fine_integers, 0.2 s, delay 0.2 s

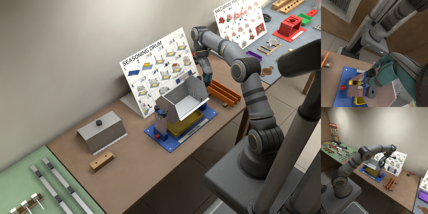R 447 -136 189, 0 0 -100, -85 52 0, 18, tips 13 18 104, 13 60 106, 6 36 62. Base. Camera -169 741 1116, 50 -48 -72, -70 -72 -1
44737,-13598,18873,15358,-27372,-47,1764,1304,1805,10447,1252,6037,10565,557,3622,6224,0,0,0

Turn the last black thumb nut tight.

44759,-13518,18942,14874,-27637,-32,1025,1204,2305,10447,1251,5437,10565,553,3657,6155,-5,22,-1
